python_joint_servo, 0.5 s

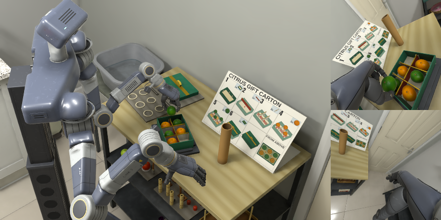R joints 83 67 -50 108 69 -97 8, 422 -408 1241, 0 0 -100, 100 0 0, 96, tips 15 -12 123, 21 106 124, 4 106 125, -13 107 122, -28 104 102. L joints -31 19 51 106 12 -88 -42, 485 208 1031, 4 -2 -100, -92 39 -4, 25, tips 15 -19 124, 15 -74 125, 7 -45 63, -10 -42 56, -22 -41 51. Torso joints 749. Base. Camera 215 -1300 2335, 12 75 -65, 99 -15 0
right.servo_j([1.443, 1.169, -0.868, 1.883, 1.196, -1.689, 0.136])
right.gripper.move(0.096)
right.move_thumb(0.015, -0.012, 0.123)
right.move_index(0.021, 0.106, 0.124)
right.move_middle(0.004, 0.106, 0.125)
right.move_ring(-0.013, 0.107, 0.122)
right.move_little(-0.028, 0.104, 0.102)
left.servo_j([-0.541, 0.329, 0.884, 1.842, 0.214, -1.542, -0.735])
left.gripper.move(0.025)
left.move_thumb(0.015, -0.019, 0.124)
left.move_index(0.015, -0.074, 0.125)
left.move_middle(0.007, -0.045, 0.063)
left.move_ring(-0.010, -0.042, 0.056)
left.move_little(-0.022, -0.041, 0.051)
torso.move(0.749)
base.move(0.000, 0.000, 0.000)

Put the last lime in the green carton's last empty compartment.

right.servo_j([1.444, 1.168, -0.869, 1.885, 1.195, -1.689, 0.137])
left.servo_j([-0.643, 0.458, 0.737, 1.652, 0.145, -1.468, -0.709])
left.gripper.move(0.009)
left.move_thumb(0.017, -0.036, 0.121)
left.move_index(0.017, -0.058, 0.122)
left.move_ring(-0.011, -0.042, 0.056)
